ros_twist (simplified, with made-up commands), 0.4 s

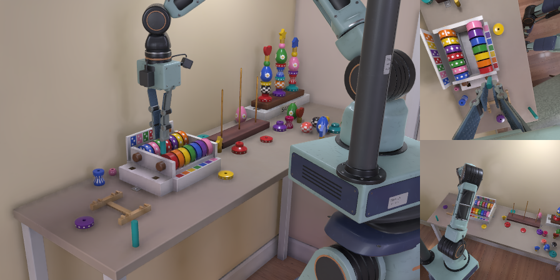R 410 333 164, 0 0 -100, -92 -38 0, 14. Base. Camera -671 772 591, 82 -44 -36, -47 -88 1

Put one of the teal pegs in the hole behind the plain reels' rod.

twist: {linear: {x: -0.011, y: 0.062, z: -0.104}, angular: {x: 0.00, y: 0.00, z: 0.00}}
gripper: {position: 0.007}
cmd_vel: {linear: {x: 0.000, y: 0.000}, angular: {z: 0.000}}
